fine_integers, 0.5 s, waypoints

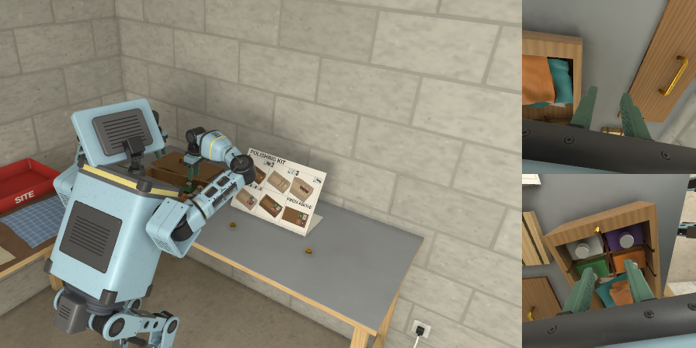R 445 -41 189, 0 10 -99, -100 -7 0, 42. L 554 249 175, 21 -2 -98, 98 3 21, 33. Base. Camera -913 -1090 1137, 78 40 -48, 48 -87 6
44505,-4132,18942,-22496,20866,1078,4179,55412,24864,17505,20752,21251,1934,3294,0,0,0

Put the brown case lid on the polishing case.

45245,-16471,14820,-22343,21737,281,4479,68007,26644,12265,20569,20015,3402,3294,-9,-5,0
